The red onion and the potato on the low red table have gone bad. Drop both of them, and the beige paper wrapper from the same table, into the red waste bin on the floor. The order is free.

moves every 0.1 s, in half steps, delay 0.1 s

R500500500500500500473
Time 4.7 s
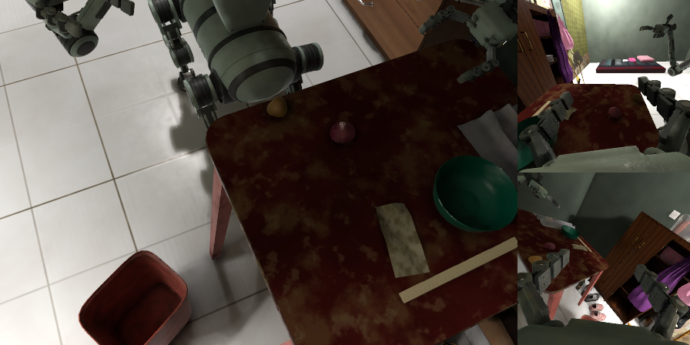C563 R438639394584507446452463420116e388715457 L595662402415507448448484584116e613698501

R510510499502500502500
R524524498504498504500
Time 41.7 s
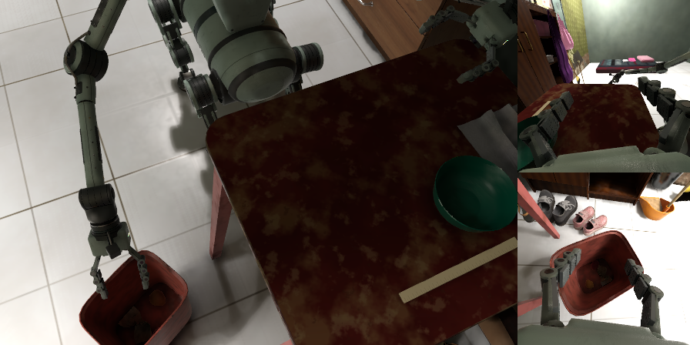C563 R427767309517574435403500475085e399708431 L595663402415507449448484584116e613698501

R500446504
R500462504
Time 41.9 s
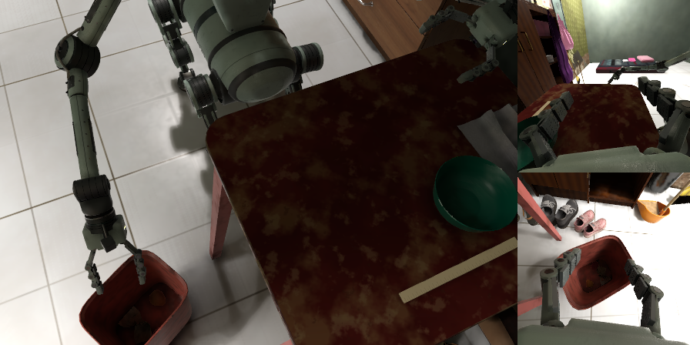C563 R427759310517574435403500475085e395705431 L595662402415507449448484584116e613698501

R500480502
hold
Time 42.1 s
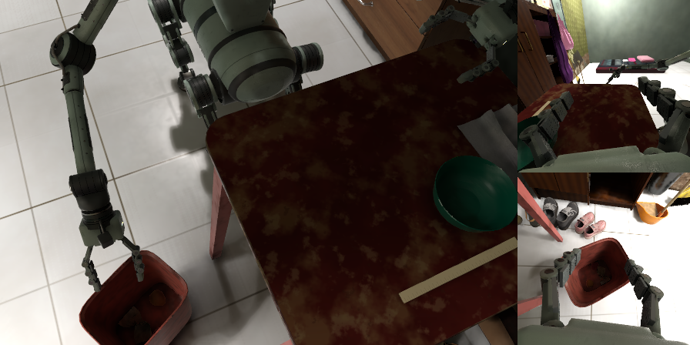C563 R427754310517574435403500475085e394703432 L595662402415507449448484584116e613698501

hold
hold
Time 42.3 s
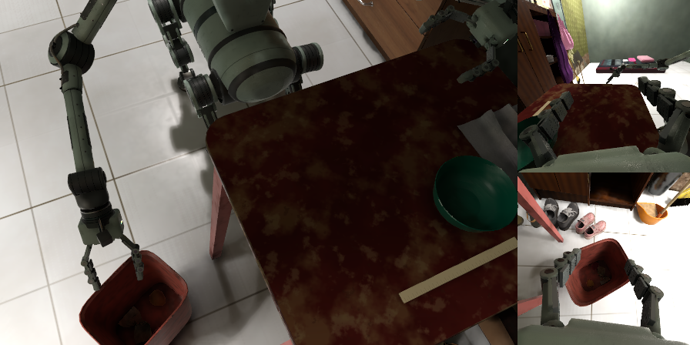C563 R427753310517574435403500474085e393703432 L595662402415507449448484584116e613698501

hold
hold
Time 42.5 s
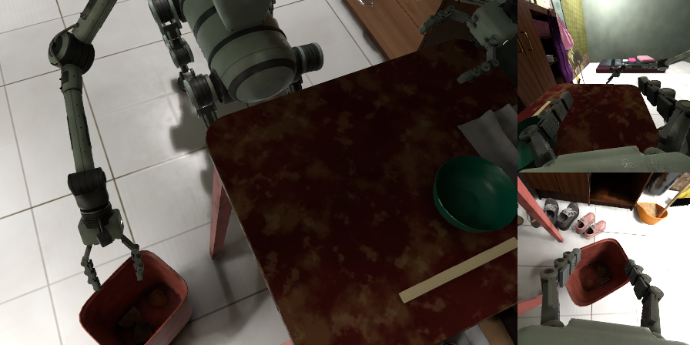C563 R427753310517574435403500474085e393703432 L595662402415507449448484584116e613698501

hold
hold
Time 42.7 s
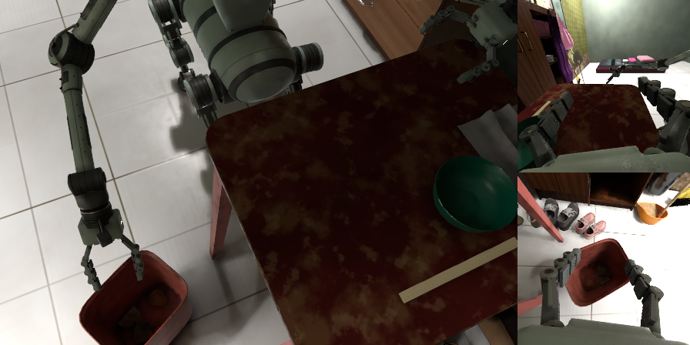C563 R427753310517574435403500474085e393703432 L595662402415507449448484584116e613698501

hold
hold
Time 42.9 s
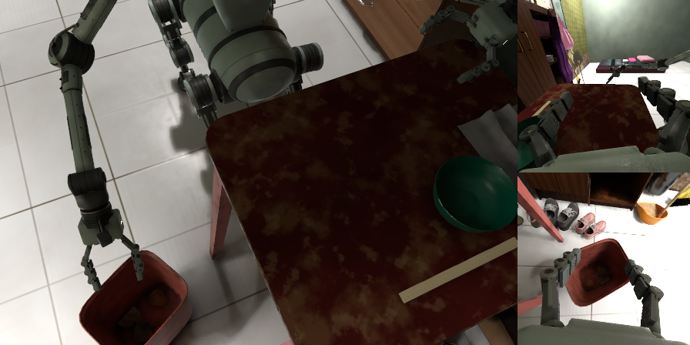C563 R427753310517574435403500474085e393703432 L595662402415507449448484584116e613698501

done
